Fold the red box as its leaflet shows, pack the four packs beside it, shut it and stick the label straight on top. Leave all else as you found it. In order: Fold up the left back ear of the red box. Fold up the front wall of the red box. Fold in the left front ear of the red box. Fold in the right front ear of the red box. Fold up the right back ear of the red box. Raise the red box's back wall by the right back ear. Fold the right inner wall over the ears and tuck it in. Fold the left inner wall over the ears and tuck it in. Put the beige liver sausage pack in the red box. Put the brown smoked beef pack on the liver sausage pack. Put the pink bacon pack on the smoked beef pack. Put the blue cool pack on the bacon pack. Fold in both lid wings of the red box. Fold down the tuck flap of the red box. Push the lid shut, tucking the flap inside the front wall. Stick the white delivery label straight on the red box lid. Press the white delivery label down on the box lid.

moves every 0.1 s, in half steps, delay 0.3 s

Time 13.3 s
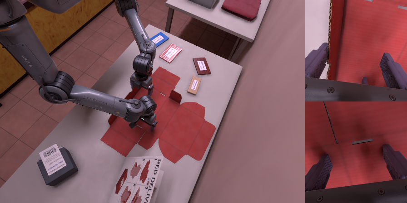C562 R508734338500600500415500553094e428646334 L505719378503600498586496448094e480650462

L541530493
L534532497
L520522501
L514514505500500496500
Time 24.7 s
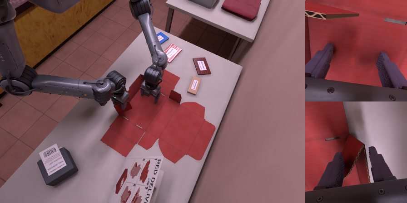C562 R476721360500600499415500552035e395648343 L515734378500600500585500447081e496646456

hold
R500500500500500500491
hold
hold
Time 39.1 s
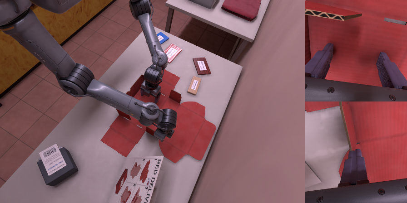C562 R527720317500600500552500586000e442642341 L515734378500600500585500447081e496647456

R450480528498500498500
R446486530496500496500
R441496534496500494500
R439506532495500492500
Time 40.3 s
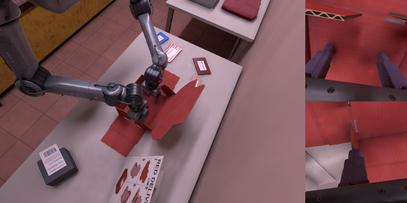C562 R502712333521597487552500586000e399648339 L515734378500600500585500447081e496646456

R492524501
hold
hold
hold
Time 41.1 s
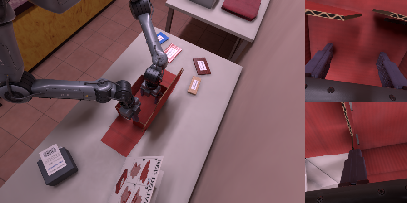C562 R497716336526595484552500586000e394647334 L515734379500600500585500448080e495647456

L504420506
L507428513
R500508498500500500500 L518450529502498500503
L529472542e446500496
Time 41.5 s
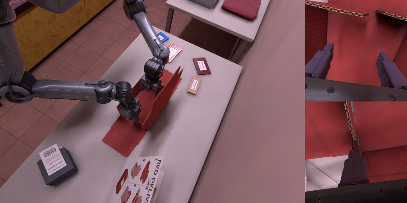C562 R498717335526595484552500586000e395647334 L514718379500600500585500447080e482649454

L536488551e469500512
L536498551e487502513
L528516534e514502523
L513530517e535502535
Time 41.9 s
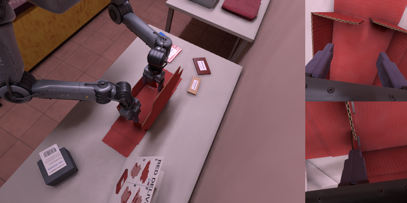C562 R497717335527595484552500586000e395646334 L518708386500600500585500448080e470649451

L506530506e538502533
L502522502500500500486e530500524
L502516500e521500516
L500514500500500500474e517500513
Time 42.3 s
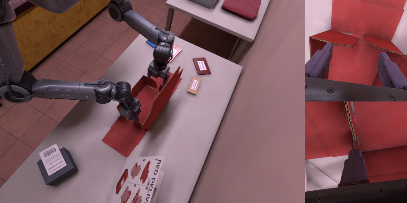C562 R497717335527595484552500585000e395646334 L523712392500600500585500448083e475650457

L498518500
R500504498 L500516500
R513484493502500504500 L498516500
R517468485503500508500 L490520501
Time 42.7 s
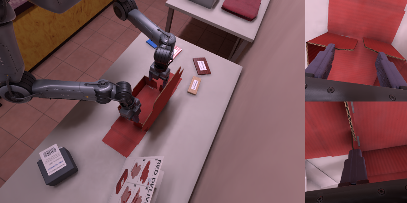C562 R498717335527595484552500586000e395646334 L524715392500600501585500448068e477650458

R490468473507500513500 L486526503
R449482458511500517500 L482530503
R424494450513500519500 L480530504
R420498446511500519500
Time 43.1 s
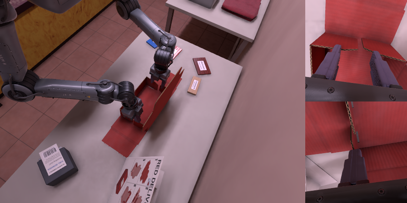C562 R500712333523596486552500586000e397648340 L525716391501600500585499448053e481649460

R420508442509500519500
R428518440507500517500
R438532439503500514500
R447542436501500510500
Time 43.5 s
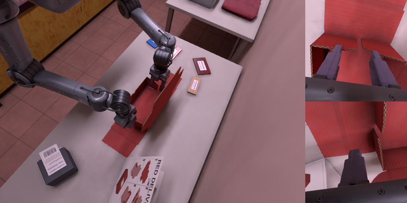C562 R485711322510599494552500586000e395649356 L525716391502600501586499448052e481649461

R451548432499500508500
R456552439500500506500
R467558455
R478562474500502504500
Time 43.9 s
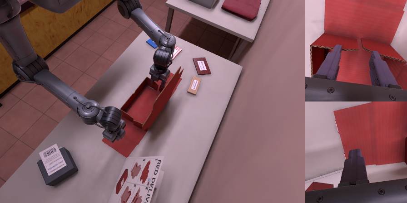C562 R473718308501600498551502586000e397649355 L525716391502600501586499448052e481649461

R487552489
R492538495498500500500
R494520502
hold
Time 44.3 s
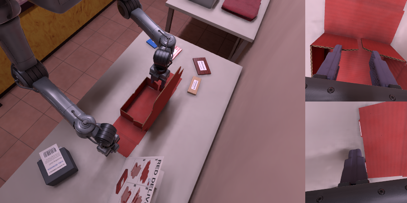C562 R468731300498600498552503585000e398649348 L525716391502600501586499448052e481649461

hold
hold
R504502506500502502500
R511502513
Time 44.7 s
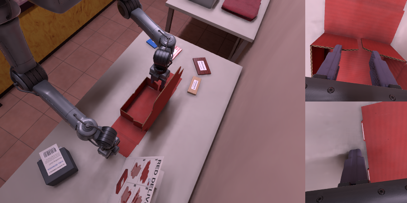C562 R468735300498600497552503586000e398649347 L525716391502600501586499448052e481649461

R513502517500502500500
R507500517 L482530505
R501494512
R503486514502498498500
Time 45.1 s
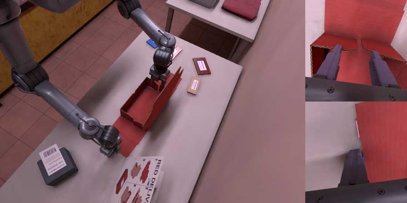C562 R471735301498600496553504585000e399649347 L525716391502600501586499448052e481649461

R503476516506498496500
R505468518508498495500
R510462525513500493500 L482530505
R514458531515500491500
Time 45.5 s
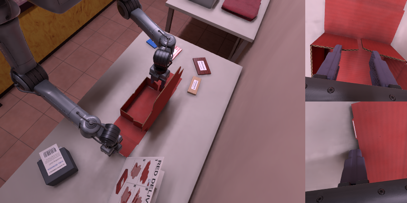C562 R471731302498600497553504585000e399649348 L525716391502600501585499448052e481649461

R519458540515498491500
R522464548513498491500
R528474554513500493500
R528488556511500493500
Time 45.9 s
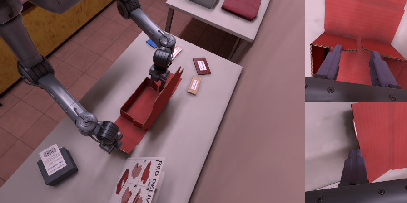C562 R474722305503600505553495585000e404649359 L524716391502600501585499448052e481649460

R522514548508500495500
R513538535506500496500
R506560523
R501566512
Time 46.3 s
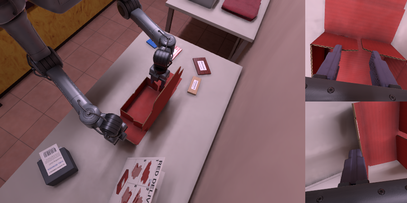C562 R480719316508599512552486584000e408649366 L524716391502600501585499448052e481649460

R496536506
R497496508
R503468518500500502500
R510452529498500502500
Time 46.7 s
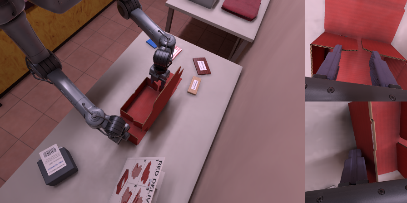C562 R482729318508599513552485584000e408649362 L524716391502600501585499448052e481649460

R515450537494498498500
R517456541490498493524
R521464544489500489500
R523472546489500487540
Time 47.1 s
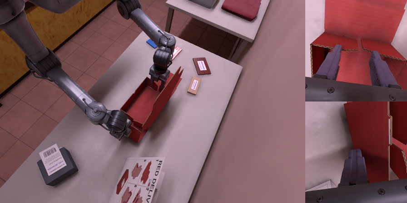C562 R484721321508599511553487584000e407649364 L524716391502600501585499448052e481649460

R514482531489500485540
R501492514491500483540
R496498506493500483540
R496500506495498484500
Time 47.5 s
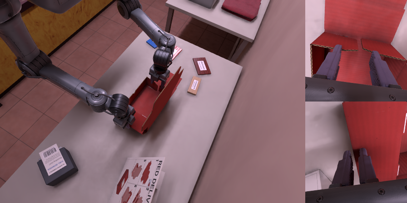C562 R489714330517599501551490585030e395648361 L524716391502600501585499448052e481649460

R496504504498498480500e466494497
R498508504500498480500
R496508502501498488500
hold
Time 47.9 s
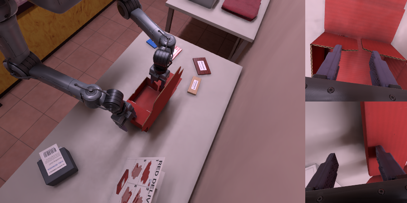C562 R490713331531595497549486586070e387647360 L524716391502600501585499448052e481649460

R494504502
hold
hold
hold
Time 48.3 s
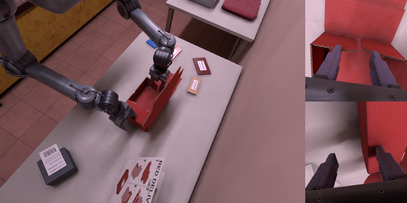C562 R490713331537593498547483586070e386646361 L524716391502600501585499448052e481650460

R501510508505496490504
R511514519507492482496 L483530507500500504506
R518510531497498484500e487494507 L485528507
R519508540483504491492e471494482 L488524505500500504507
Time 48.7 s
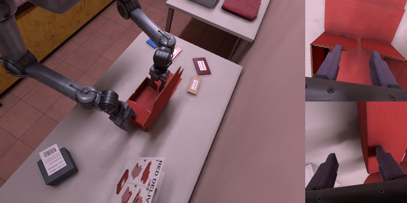C562 R491714332540592501546480587070e386646363 L524716391502600501585499448052e481650460

R515516543472508496500e478498466 L488522505
R507526539470512500490 L490520503
R498538524471514506500
R494546504475514510487
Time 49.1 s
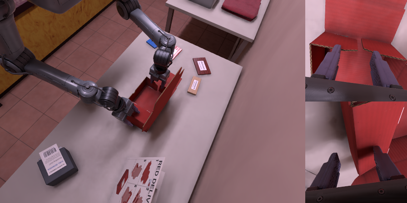C562 R496716339548587492545484588062e383646361 L524716391501600501586499448055e480650459

R491544489481512511500
R487542487487508509490
R485532483492506505500
R485524485496502504492
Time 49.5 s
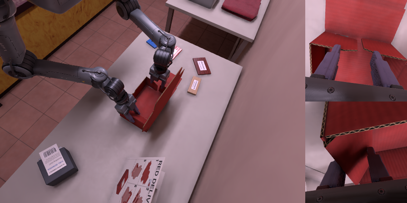C562 R495724341541587472554502584039e389647359 L524716391501600501586499448056e480650459

R487514485498502502495
L492520505500500502500
R491512491
R490522493
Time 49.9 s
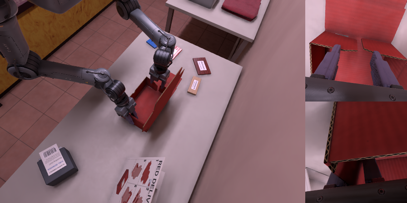C562 R494728339539586468555505583026e391648359 L524716391501600500586499448056e480650459

R490522493
R490518493500500502473
hold
hold
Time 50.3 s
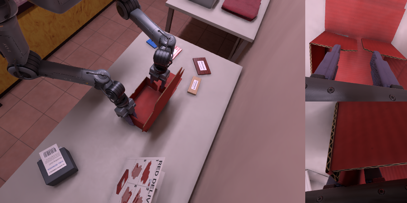C562 R494729339539587468556506583027e391648359 L524716391501600500586499448056e480650460

hold
hold
hold
hold
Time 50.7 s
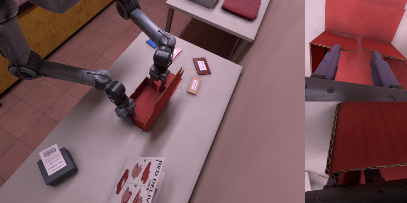C562 R494730339537587469556506583021e392648359 L524716391501600500586499448056e480650460

hold
hold
R496514496494502498508
R496516494
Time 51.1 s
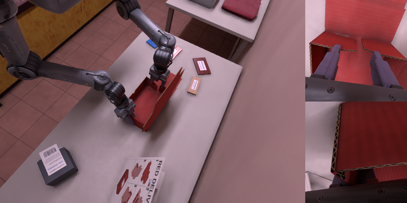C562 R493730338538588470555505583014e391648359 L524716391501600500586499448056e480650460

R496520494
R496524494
R496526496494502498508
R496528496496500498500
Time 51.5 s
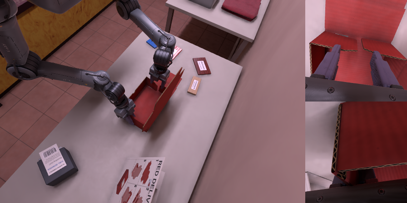C562 R493730338538587470555505583015e391648359 L524716391501600500586499448056e480650460

R496526496496500498508
hold
hold
hold
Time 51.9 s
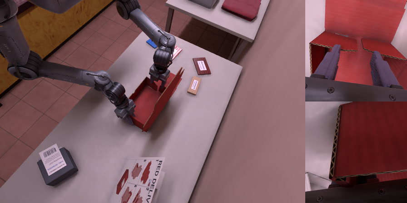C562 R493731338537588469555506583016e392648359 L524716391501600500586499448056e480650460

hold
L501486510500498502500
L512458521500490502476
L523458544500468500500
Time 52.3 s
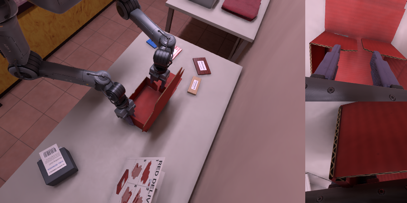C562 R493731338537588469555506583016e392648359 L524716391501600500586499448056e480650460

L525480568500448500460
L526496580500438500460
L529502574500436500460
L531510567500436500460
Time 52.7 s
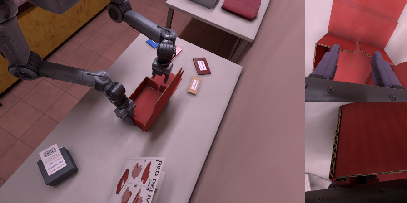C562 R493731338536588469555506583016e392648359 L528709400500600500595500469059e468650455

L534518559502438498469
L538524553502438498500
L541530547502438498500
L541536543502438496500
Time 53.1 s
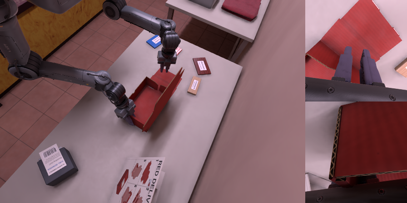C562 R493731338536588470555506583016e392648359 L535711414500600500599500517019e465650460

L541538541500438496500
L539538541500438498500
L537540537502442498500
L530548528502456498500
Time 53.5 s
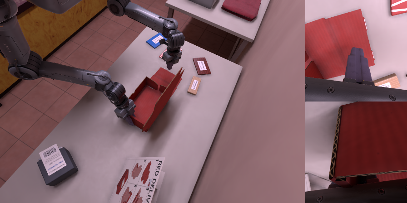C562 R493731338536588470555506583016e392648359 L544719424501600502580498561000e470650467

L518556521500472498500
L507552511500488498500
L502540504
L498522502
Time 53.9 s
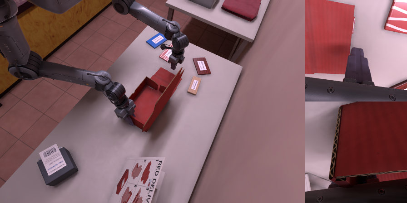C562 R493731338536588470555506583016e392648359 L551729430501600503554497584000e476649470

hold
hold
L500500500
hold
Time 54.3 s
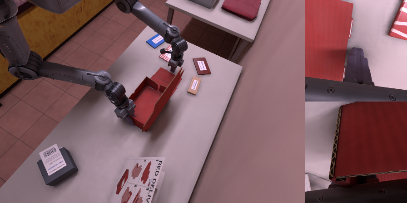C562 R493731338536588470555506583016e392648359 L551735431502600503553496585000e478649471

L494502494
L489502487500498500500
L487502483
L487500485
L491494487
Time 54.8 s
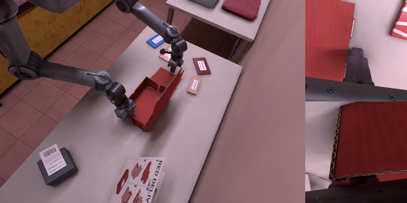C562 R493731338536588470555506583016e392648359 L550735429502600503553496585000e478649471

L489488487
L489478485494502504500
L487468483490502505500
L484462477487500507500
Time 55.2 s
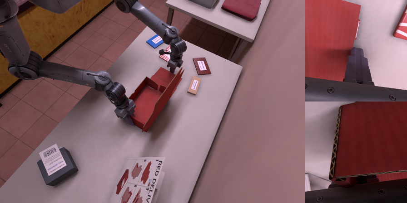C562 R493731338536588470555506583016e392648359 L550733429503600504552495585000e477649472

L478458470487500509500
L473460462485502509500
L467466453485502509500
L464476447487500509500
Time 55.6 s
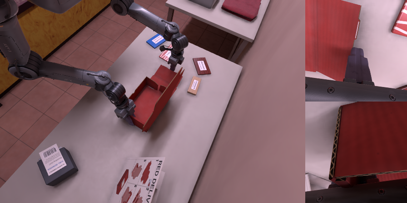C562 R493731338536588470556506583016e392648359 L548724426499600498552502585000e471650464

L464488447489500509500
L473510460492500505500
L478536468
L485560481498500502500e524502532
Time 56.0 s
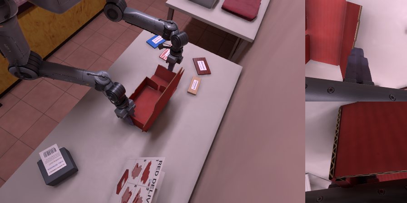C562 R493731338536588470556506583016e392648359 L542718416493599489553513584000e465650452

R498522494494500494500 L493566491
L496536498
L494496496
L489468485500500498500
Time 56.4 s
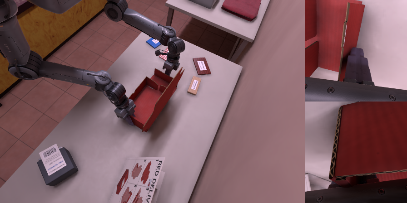C562 R493731338536588470556506583016e392648359 L539728412492599488552515584000e469650457

L484450477
L476448468500500494500
L475454462497500488524
L471464456495500484500
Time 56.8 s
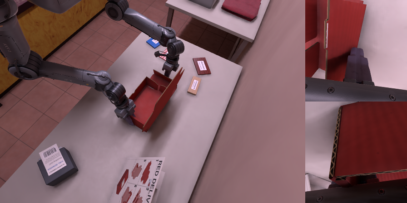C562 R493731338536588470555506583016e392648359 L538723409493599488552514584000e466650456

L471470456493500483540
L482480471491500483540
L493492489489500485540
L498496498487500487540
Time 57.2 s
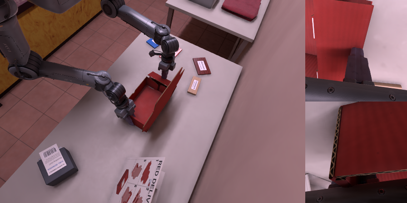C562 R493731338536588470556506583016e392648359 L533715401504599486554510584007e462649464

L498498498487502487534
L498504498485502489500
L498506496483504491500
L498506498488502495500
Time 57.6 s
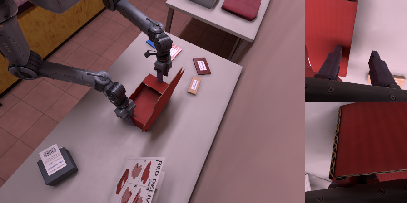C562 R493731338536588470556506583016e392648359 L532713399515596477555511583065e462648475

hold
hold
hold
L497508490490506499504e498500498
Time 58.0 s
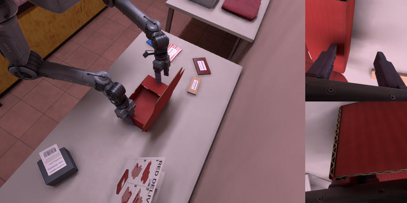C562 R493731338536588470556506583016e392648359 L532713398518593468556517581070e459647478

L492512479478508498496
L484508469487502491500
L477506460500496480493
L473514462508492475500
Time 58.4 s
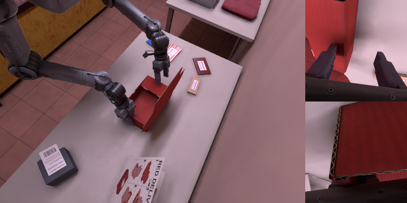C562 R493731338536588470556506583016e392648359 L530714396517590459559524577070e458646477

L472524476512488473478
L481532489516486477500
L494542502519486481487
L507544511519488487500
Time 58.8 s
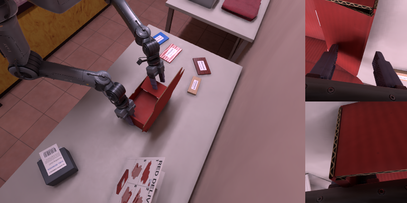C562 R493731338536588470556506583016e392648359 L525717388533587463558512581052e460646482

L507542513515492491490
L509532517508494495500
L505522516504498498492
L507516517502498500494
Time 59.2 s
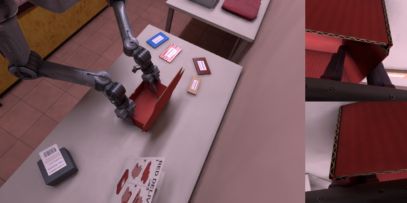C562 R493731338536588470556506583016e392648359 L526725390545586478551496586033e464647476

hold
L503512510
L503520510
L503520508502500500473
